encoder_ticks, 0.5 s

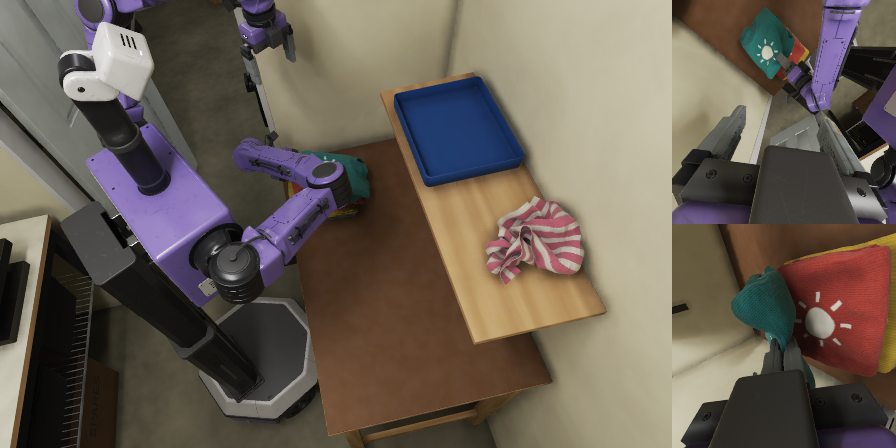R joints 84 -7 69 95 -85 -134 -87, 446 51 149, 68 -36 -64, -56 30 -77, 7. L joints 159 21 52 89 9 -114 -2, 425 91 530, 0 -1 -100, -100 -5 0, 94. Torso joints 844. Base. Camera 23 -701 1223, 28 44 -85, 76 -64 -8
3005,1970,2830,3125,1082,525,1060,7,3854,2284,2645,3057,2146,749,2023,94,844,0,0,2048

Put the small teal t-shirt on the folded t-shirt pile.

2980,1864,2740,3069,1119,465,1189,5,3854,2285,2645,3057,2145,749,2023,94,844,0,0,2048
